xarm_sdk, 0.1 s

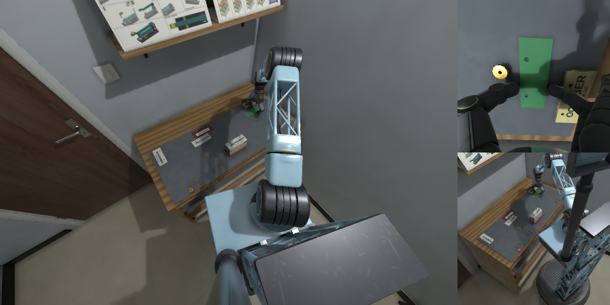R 839 -284 828, 0 0 -100, 95 31 0, 52, tips 0 -39 161, 30 124 157, 0 37 164, -30 124 157. Base. Camera 5 184 1736, 48 -14 -87, -28 -96 0
arm.set_servo_cartesian([839.3, -284.2, 827.6, -179.9, -0.2, 108.2])
arm.set_gripper_position(292)
arm.move_thumb(0.0, -39.0, 161.4)
arm.move_index(30.3, 124.3, 157.1)
arm.move_middle(0.0, 36.6, 163.7)
arm.move_ring(-30.3, 124.4, 157.1)
base.move(0.0, 0.0, 0.0)

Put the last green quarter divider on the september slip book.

arm.set_servo_cartesian([839.4, -284.3, 818.4, -180.1, 0.0, 108.3])
arm.set_gripper_position(256)
arm.move_thumb(0.0, -35.0, 157.5)
arm.move_index(30.3, 124.0, 157.5)
arm.move_middle(0.0, 31.6, 159.7)
